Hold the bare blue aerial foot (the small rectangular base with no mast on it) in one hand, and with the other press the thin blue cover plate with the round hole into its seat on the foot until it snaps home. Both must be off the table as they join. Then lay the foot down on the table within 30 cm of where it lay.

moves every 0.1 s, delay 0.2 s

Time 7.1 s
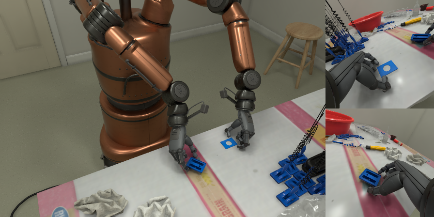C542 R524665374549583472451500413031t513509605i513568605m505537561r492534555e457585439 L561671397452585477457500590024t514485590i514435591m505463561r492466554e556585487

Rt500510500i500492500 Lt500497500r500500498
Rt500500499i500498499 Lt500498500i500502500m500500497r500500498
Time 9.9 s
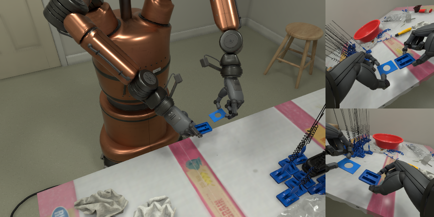C542 R529646390563574524536500407022t512515605i512560605m505538553r492536547e433573434 L548641400467594489456495590018t514481590i514439591m505463557r492465550e535549486

R504499502
R502499501
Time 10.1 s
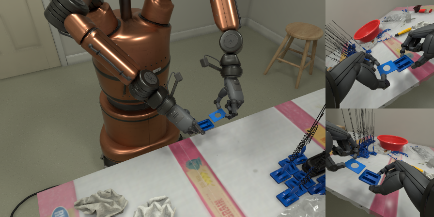C542 R531646392562573528541500409022t512515605i512560605m505538553r492536547e434573434 L548641400467594489456495590018t514481590i514439591m505463557r492465550e535549486

hold
hold
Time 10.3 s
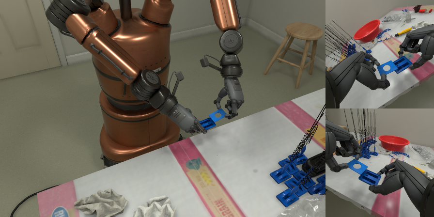C542 R532645393562573528542500409022t512515605i512560605m505538553r492536547e435573434 L548641400467594489456495590018t514481590i514439591m505463557r492465550e535549486

hold
hold
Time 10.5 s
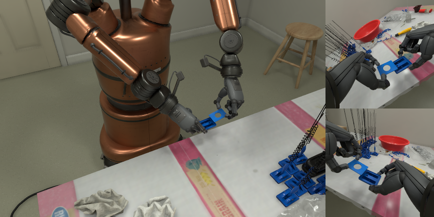C542 R532645393562573528542500409022t512515605i512560605m505538553r492536547e435573434 L548641400467594489456495590018t514481590i514439591m505463557r492465550e535549486

hold
L497501500
L494502499
L490503497500499500500
L488504496
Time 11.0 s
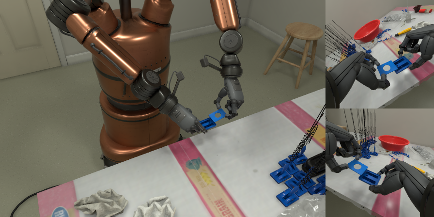C542 R532645393562573528541500409022t512515605i512560605m505538553r492536547e435573434 L547641400467594489456495590018t514481590i514439591m505463557r492465550e535549485

L487505496499499501500
L487506496499499501500
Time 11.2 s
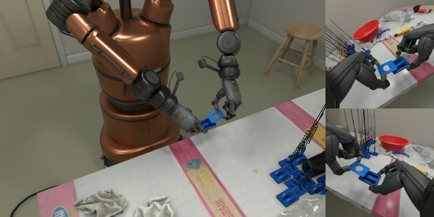C542 R532645393562573528541500409022t512515605i512560605m505538553r492536547e435573434 L545642399467594489455495589018t514481590i514439591m505463557r492465550e533550484

L490506496
L492504496
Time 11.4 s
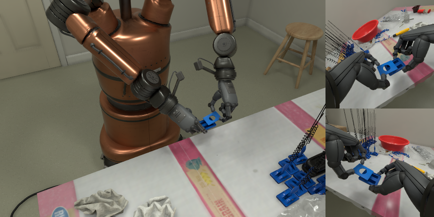C542 R532645393562573528541500409022t512515605i512560605m505538553r492536547e435573434 L542643398467593488455495589018t514481590i514439591m505463557r492465550e533551484

L496502498
L498501499499500500500
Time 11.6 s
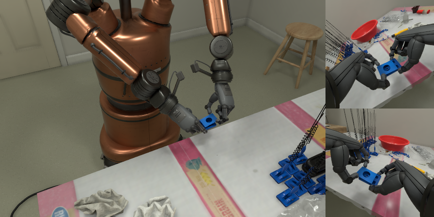C542 R532645393562573528541500409022t512515605i512560605m505538553r492536547e435573434 L541645398467593488454495589018t514481590i514439591m505463557r492465550e533551483

L499501499
L499501499498500500500
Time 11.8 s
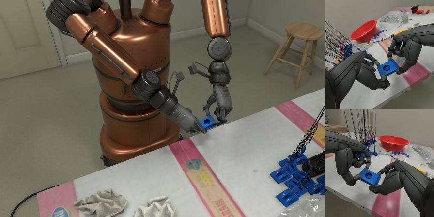C542 R532645393562573528541500409022t512515605i512560605m505538553r492536547e435573434 L539645397467593487454496589018t514481590i514439591m505463557r492465550e533552483

L499501499498501499500
L500500500498501499500
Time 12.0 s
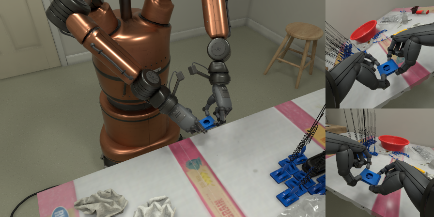C542 R532645393562573528541500409022t512515605i512560605m505538553r492536547e435573434 L539646397467593487454496589018t514481590i514439591m505463557r492465550e533552483

L500499500498501500500
L500499501498501500500
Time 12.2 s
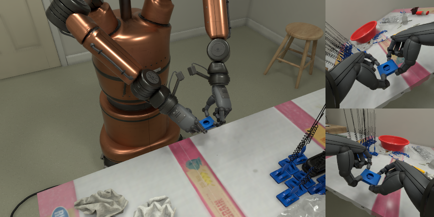C542 R532645393562573528541500409022t512515605i512560605m505538553r492536547e435573434 L539646396467593486455498589018t514481590i514439591m505463557r492465550e535553484

hold
hold
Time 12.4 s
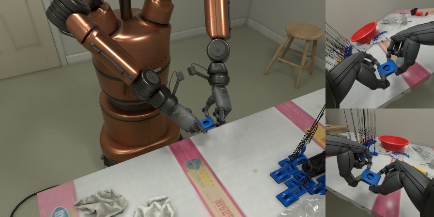C542 R532645393562573528541500409022t512515605i512560605m505538553r492536547e435573434 L539646396467593484455499589018t514481590i514439591m505463557r492465550e537553484

hold
Li500502500
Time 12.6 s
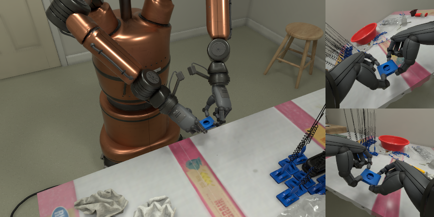C542 R532645393562573528541500409022t512514605i512560605m505538553r492536547e435573434 L539646396467593484456500590018t514481590i514439591m505463557r492465550e539553485

L500500500t500499500i500501500
Lt500501500i500499500
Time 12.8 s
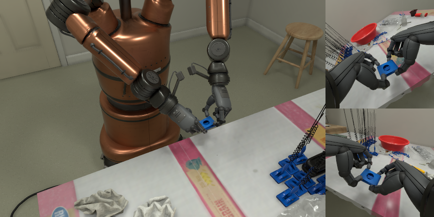C542 R532645393562573528541500409022t512514605i512560605m505538553r492536547e435573434 L539646396467593484456500590018t514481590i514439591m505463557r492465550e539553485

Lt500504500i500497500
Lt499506500i499494500
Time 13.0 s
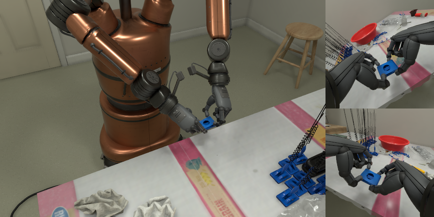C542 R532645393562573528541500409022t512514605i512560605m505538553r492536547e435573434 L539646396467593484456500590018t514481590i514439591m505463557r492465550e539554485

Lt498508501i499494500m500500502r500501502
Li499495500m500500504r500501504
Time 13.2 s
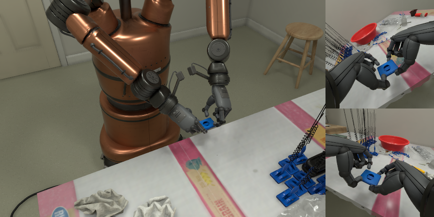C542 R532645393562573528541500409022t512514605i512560605m505538553r492536547e435573434 L539646396467593484456500590021t514483590i514437591m505463557r492465550e539554485

Lt500503500m500500504
Lt500501500m500500503r500500503
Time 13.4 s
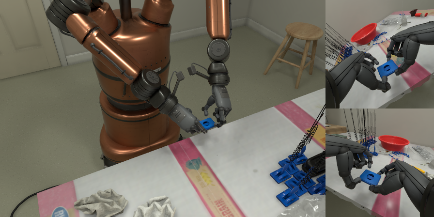C542 R532645393562573528541500409022t512514605i512560605m505538553r492536547e435573434 L539646396467593484456500590027t512488591i513433591m505463558r492465551e539554485

Lt501500499m500500502
Lt500502500i500499500
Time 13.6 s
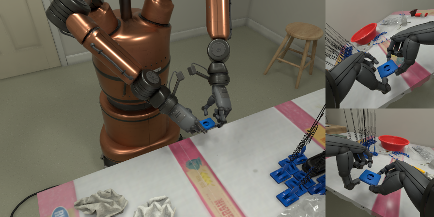C542 R532645393562573528541500409022t512514605i512560605m505538553r492536547e435573434 L539646396467593484456500590030t512490591i513431591m505463561r492466555e539554485

hold
L500497501t500503502i500496504
L502495502t501503503
L504493503t501504504i500495505
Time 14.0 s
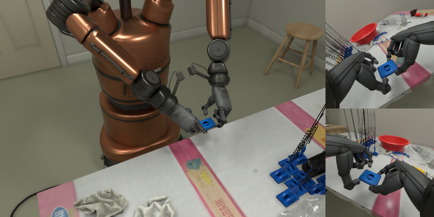C542 R532645393562573528541500409022t512514605i512560605m505538553r492536547e435573434 L539646396467593484456500590032t513491591i513431592m505463562r492466555e539553485

L510491505t500503504i500497504
L515489507t499503504
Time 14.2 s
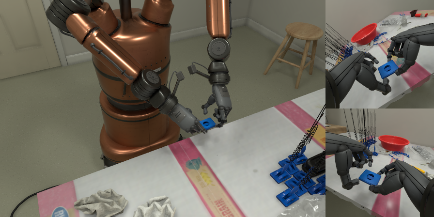C542 R532645393562573528541500409022t512514605i512560605m505538553r492536547e435573434 L539645397467593484456500590035t513493592i513428595m505463562r492466555e539553485

L518489509
L518491509
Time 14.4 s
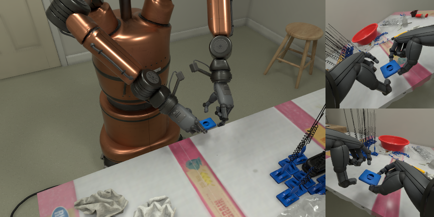C542 R532645393562573528541500409022t512514605i512560605m505538553r492536547e435573434 L542642398467593484456500590039t513495596i513425598m505463562r492466555e540550487

L515493507
L509495505
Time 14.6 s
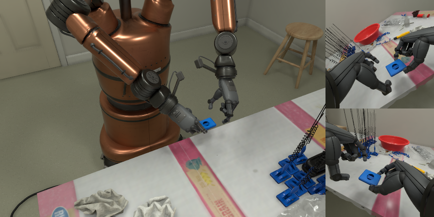C542 R532645393562573528541500409022t512514605i512560605m505538553r492536547e435573434 L545641399467593484456500590040t512497597i513425598m505463562r492466555e541550488

L504497502
L501499501
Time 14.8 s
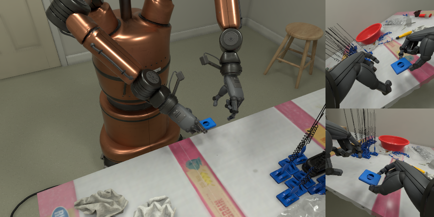C542 R532645393562573528541500409022t512514605i512560605m505538553r492536547e435573434 L549639401467593484456500590040t512497598i513425598m505463562r492466555e543548490

L500500500
hold
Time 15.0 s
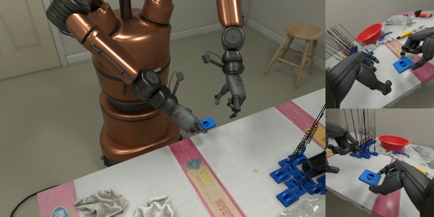C542 R532645393562573528541500409022t512514605i512560605m505538553r492536547e435573434 L550639401467593484456500590040t512497598i513425598m505463562r492466555e543548490

hold
Lt500502501i501498502m500500504
Lt501505504i503493505m499496519
Lt502510506i504490506m499480535
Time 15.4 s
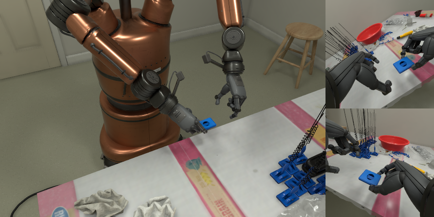C542 R532645393562573528541500409022t512514605i512560605m505538553r492536547e435573434 L550639401467593484456500590040t512497598i513425598m505463562r492466555e543548490

Lt502511504i505490503m500454537
Lt501507502i505496502m501453524
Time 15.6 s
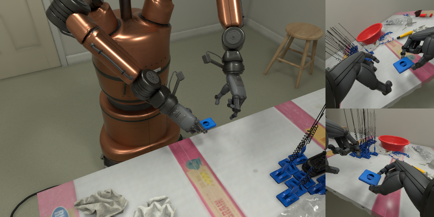C542 R532645393562573528541500409022t512514605i512560605m505538553r492536547e435573434 L550639401467593484456500590044t513499599i514421601m505464568r492466555e543548490

Lt499504500i503497500m501468507
Lm501485500
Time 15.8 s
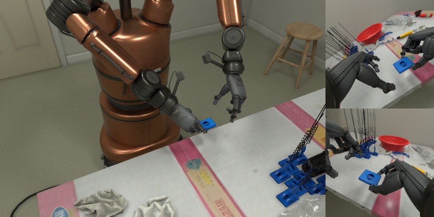C542 R532645393562573528541500409022t512514605i512560605m505538553r492536547e435573434 L550639401467593484456500590072t514508604i517413604m504435603r492466555e543548490

hold
Rt501513498i502487497 Li500502501m501500500
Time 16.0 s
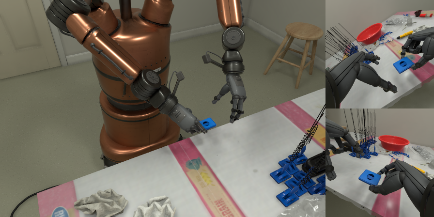C542 R532645393562573528541500409022t512514605i512560605m505538553r492536547e435573434 L550639401467593484456500590081t514510603i520411604m505415606r492466555e543548490

R500499500502499500500t501519496i503481495r500500501 L499501502498501499500t500494502i500503501m500505500
R500499500503499500500t501521495i503479494 L498501503495502497500t499496501i500504501m500504500
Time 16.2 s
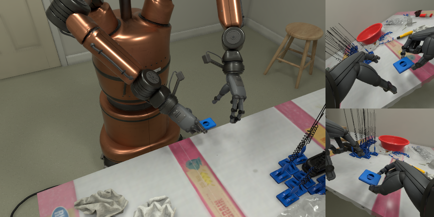C542 R532645393562573528541500409022t512515605i512560605m505538553r492536547e435573434 L550639401467593484456500590081t513510603i520410604m505411605r492466555e543548490

R500499500505500499500t502522495r500501500 L498500504492503495500t499496501i500506501m500505500
R500499501506500499500 L497499504490504493500t499497500i500503500m499500500
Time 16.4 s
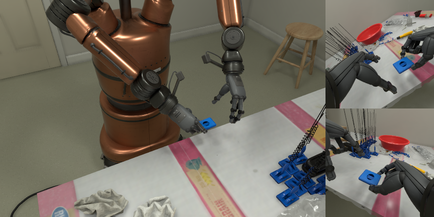C542 R532645392562573530542501409021t512515605i513560605m505538553r492536547e436573435 L549639402468593482457503590081t513508604i520413605m506415605r492466555e548549493

R500499500507500499500 L496499504487505492500t500493501i500502500m500503500
R500498500509500499500 L494499505483507490500t500496500i500504500m500505500
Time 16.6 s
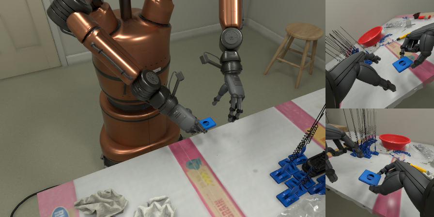C542 R532645393562571532542504409021t512515605i512560605m505538553r492536547e436573435 L549639402471593478458508591078t513506605i519416606m506416605r492466555e552551495

R500498499511499499500 L494497506480508488500t500497500m500505500
R500497500512499499500 L493497506478508487500t500498499i500504500m500505500
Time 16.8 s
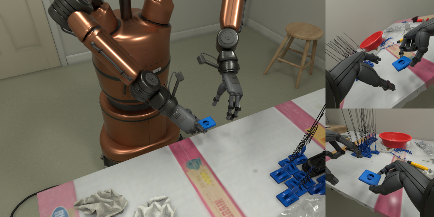C542 R532645393563568537542510410021t512515605i512560605m505538553r492537547e438572435 L548639403477592468464522591072t512502605i519417605m505417605r492466555e567562504

R499498500512500499500 L492498506478508487500t500492500i501504500m500505500
R500498500512500499500 L491500505478508487500t500497500m500505500
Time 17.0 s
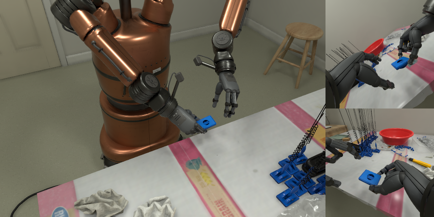C542 R532644393563566541543515411021t512515605i512560605m505538553r492537547e439572435 L548639404482589459470535589068t513501605i519420606m505421605r492466555e571567507

R500498499511499499500 L490502505478509487500t500495500i500510500m500505500
R500498500510499499500 L489503505478509487500t500497500i500505500m500505500e507561520
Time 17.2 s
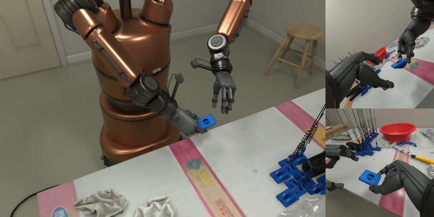C542 R532644393564561547543523413021t512515605i512560605m505538553r492537547e441572436 L547638405488583445479552583063t513498605i520422606m505423605r492466555e576577512

R499499500509500499500 L489502505479508488500m500505500e502559520
R500499500506500499500 L490502504481507489500t500497500i500503500m500504500
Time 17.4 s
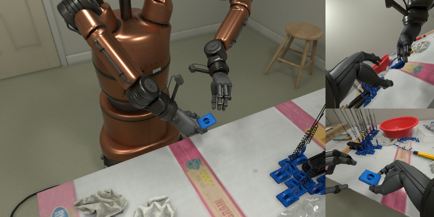C542 R532643393564556553544530415021t512515605i512560605m505538553r492537547e443573436 L545638405492574433490566574057t513496605i520426606m505426605r492466555e579589516

R500499500503500499500 L492503503485506490500t500497500m500503500
L494502502490504493500t500497500
